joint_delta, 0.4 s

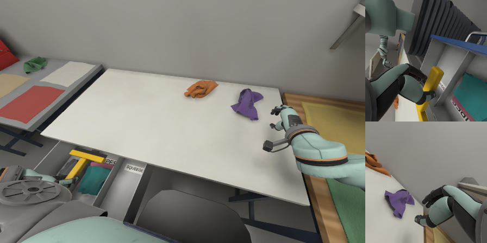R joints 54 76 -58 142 31 -92 118, 489 -214 943, 53 0 -85, 85 0 53, 30, tips 13 18 104, 18 61 105, 3 61 105. L joints 33 140 -106 129 -2 53 -33, 132 447 865, 40 4 -92, 0 100 4, 20, tips 13 -25 104, 17 -57 105, 4 -57 105. Torso joints 202. Base. Head 15 45. Camera 159 21 1312, 55 18 -82, 25 -97 -5

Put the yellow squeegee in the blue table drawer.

R500501500501500500500500t500501500i500499500m500500500 L543406428510582389447485t503471486i500521492m500509497 B500500500 E499500
